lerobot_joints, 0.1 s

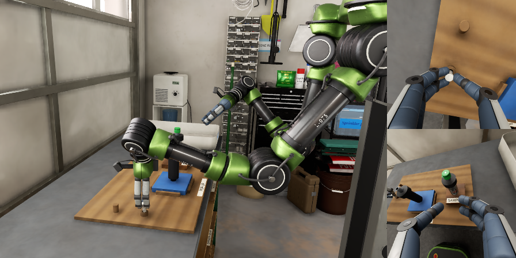R joints 25 0 135 69 -102 83, 508 -231 1012, 70 21 -68, 11 -98 -19, 27, tips 0 -23 145, 12 21 146, -12 21 146. L joints 7 29 81 41 -103 105, 638 220 855, 0 0 -100, 17 -99 0, 5, tips 0 11 144, 12 -13 146, -12 -11 146. Torso joints 565. Base. Camera 381 1000 1295, 14 -96 -25, -99 -15 3
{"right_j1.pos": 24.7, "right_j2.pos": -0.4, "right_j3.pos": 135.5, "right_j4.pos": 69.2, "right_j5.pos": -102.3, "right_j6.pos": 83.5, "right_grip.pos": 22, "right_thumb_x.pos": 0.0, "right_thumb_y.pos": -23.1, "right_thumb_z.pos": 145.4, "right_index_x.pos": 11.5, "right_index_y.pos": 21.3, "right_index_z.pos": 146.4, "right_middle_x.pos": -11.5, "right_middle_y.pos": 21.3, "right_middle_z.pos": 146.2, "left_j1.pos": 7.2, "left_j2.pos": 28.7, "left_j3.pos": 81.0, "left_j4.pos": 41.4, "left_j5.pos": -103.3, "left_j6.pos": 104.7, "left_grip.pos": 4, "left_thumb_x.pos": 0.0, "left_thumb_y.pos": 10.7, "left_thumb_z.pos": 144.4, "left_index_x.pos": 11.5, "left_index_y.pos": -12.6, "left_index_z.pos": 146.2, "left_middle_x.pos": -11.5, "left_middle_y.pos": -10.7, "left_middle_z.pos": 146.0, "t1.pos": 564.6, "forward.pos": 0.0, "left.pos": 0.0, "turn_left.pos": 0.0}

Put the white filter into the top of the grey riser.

{"right_j1.pos": 24.7, "right_j2.pos": -0.4, "right_j3.pos": 135.5, "right_j4.pos": 69.2, "right_j5.pos": -102.3, "right_j6.pos": 83.5, "right_grip.pos": 22, "right_thumb_x.pos": 0.0, "right_thumb_y.pos": -23.1, "right_thumb_z.pos": 145.5, "right_index_x.pos": 11.5, "right_index_y.pos": 21.1, "right_index_z.pos": 146.0, "right_middle_x.pos": -11.5, "right_middle_y.pos": 21.7, "right_middle_z.pos": 146.1, "left_j1.pos": 7.2, "left_j2.pos": 29.6, "left_j3.pos": 83.2, "left_j4.pos": 41.9, "left_j5.pos": -105.7, "left_j6.pos": 106.8, "left_grip.pos": 0, "left_thumb_x.pos": 0.0, "left_thumb_y.pos": 4.6, "left_thumb_z.pos": 142.0, "left_index_x.pos": 11.5, "left_index_y.pos": -6.8, "left_index_z.pos": 144.3, "left_middle_x.pos": -11.5, "left_middle_y.pos": -6.0, "left_middle_z.pos": 144.2, "t1.pos": 564.6, "forward.pos": 0.0, "left.pos": -0.1, "turn_left.pos": 0.0}
